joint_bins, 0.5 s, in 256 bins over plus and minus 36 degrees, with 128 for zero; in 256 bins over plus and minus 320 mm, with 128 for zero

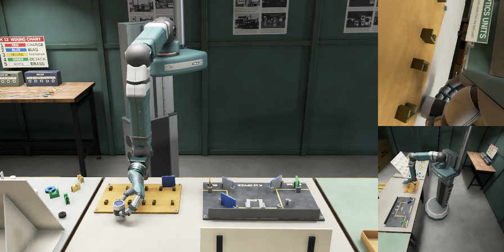R joints 48 93 87 -61 -65, 421 -437 36, -2 -80 -60, 100 -3 1, 33, tips 15 21 124, 21 69 126, 4 69 126. Torso joints 862. Base. Camera 1389 -855 728, -75 56 -35, 60 80 -2

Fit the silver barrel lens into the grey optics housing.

122 80 181 122 142 49 128 128 128 128 128 128 128 128 128 128 128 128 128
